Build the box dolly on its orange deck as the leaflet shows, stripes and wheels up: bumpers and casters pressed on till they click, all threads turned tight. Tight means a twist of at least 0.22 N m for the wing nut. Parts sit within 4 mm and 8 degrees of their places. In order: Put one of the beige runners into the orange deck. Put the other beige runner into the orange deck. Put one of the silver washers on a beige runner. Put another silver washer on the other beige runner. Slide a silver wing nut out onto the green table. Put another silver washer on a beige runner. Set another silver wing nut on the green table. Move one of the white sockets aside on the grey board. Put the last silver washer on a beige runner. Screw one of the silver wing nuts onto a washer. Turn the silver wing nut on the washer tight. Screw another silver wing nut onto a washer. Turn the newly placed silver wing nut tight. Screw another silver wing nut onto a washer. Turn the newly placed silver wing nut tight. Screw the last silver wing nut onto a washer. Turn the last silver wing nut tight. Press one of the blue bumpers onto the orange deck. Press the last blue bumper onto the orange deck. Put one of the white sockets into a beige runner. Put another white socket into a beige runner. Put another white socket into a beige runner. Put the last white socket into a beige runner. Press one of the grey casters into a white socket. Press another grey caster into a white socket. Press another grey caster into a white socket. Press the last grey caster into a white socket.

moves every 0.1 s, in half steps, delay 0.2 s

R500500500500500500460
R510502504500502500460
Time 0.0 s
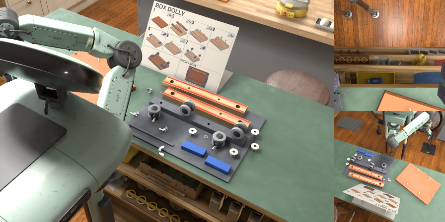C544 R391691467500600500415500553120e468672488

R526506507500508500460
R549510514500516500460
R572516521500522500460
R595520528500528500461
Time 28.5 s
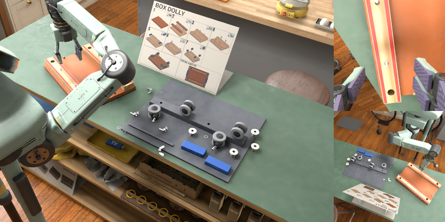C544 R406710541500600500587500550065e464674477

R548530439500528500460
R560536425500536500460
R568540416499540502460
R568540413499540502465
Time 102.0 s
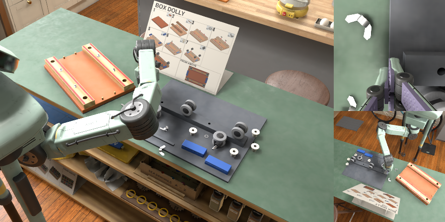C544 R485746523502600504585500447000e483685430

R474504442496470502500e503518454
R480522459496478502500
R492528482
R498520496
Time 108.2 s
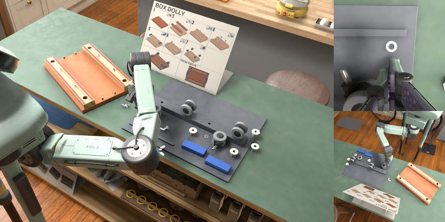C544 R480745498500600500416500553000e485701410

R501524498
R501526498
R500520497
R497510492
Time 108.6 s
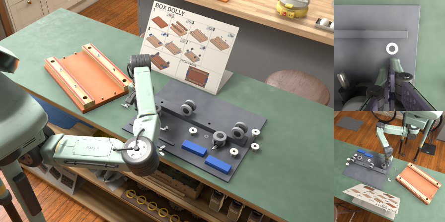C544 R480748498500600500416500554000e485703409

R495504488
R492502488
R492502491
R495502493
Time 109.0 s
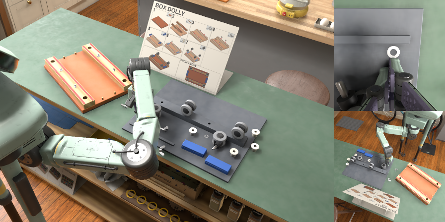C544 R480749497500600501416500554000e485704408

hold
hold
hold
R500498497
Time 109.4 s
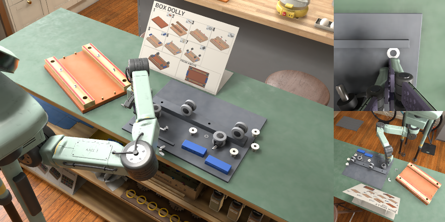C544 R479749496500600501416500554000e485704406

R498492496
R498488496
R497488497
R497490495
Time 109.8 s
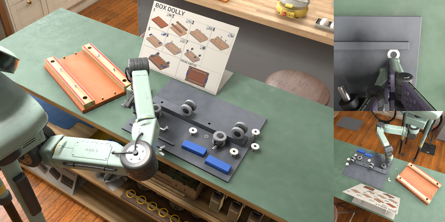C544 R478748495500600500416500554000e484704406

R495492493
R494494492
R494496492
R495496490
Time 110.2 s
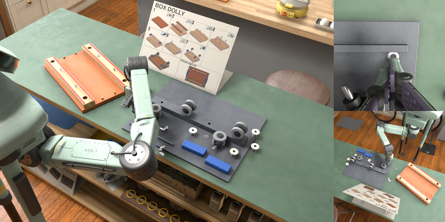C544 R478746494500600500416500554000e484703405

R497498492
R498498496
R498498499e497488497
R500496500e496480499
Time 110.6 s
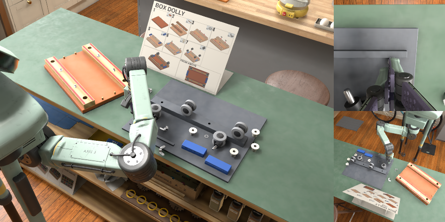C544 R477745492500600500416500554000e483702404

R502494501e494476500
R505498507e496476505
R506500511e498480509
R505500510e499486507
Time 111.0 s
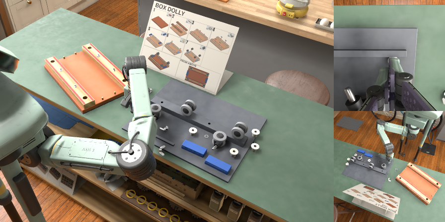C544 R477745492500600500416500554000e483699403

hold
R500500500
hold
hold
